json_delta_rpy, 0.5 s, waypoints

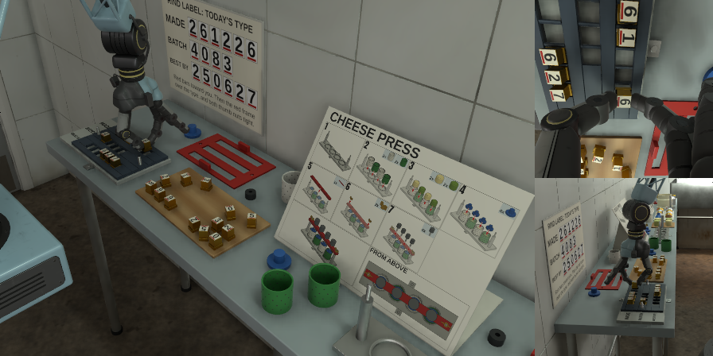R 590 327 58, 5 0 -100, 100 -2 5, 12, tips 0 -19 175, 30 107 171, 0 17 178, -30 106 171. Camera -25 -728 735, 59 58 -56, 71 -71 1

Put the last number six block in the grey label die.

{"arm": {"position": {"x": 0.0, "y": -0.4, "z": -12.0}, "grip": 0.00, "thumb": {"thumb_x": 0.0, "thumb_y": 20.7, "thumb_z": -9.2}, "index": {"index_x": 0.0, "index_y": 1.3, "index_z": -0.3}, "middle": {"middle_x": 0.0, "middle_y": -32.0, "middle_z": -16.0}, "ring": {"ring_x": 0.0, "ring_y": 2.5, "ring_z": -1.5}}}
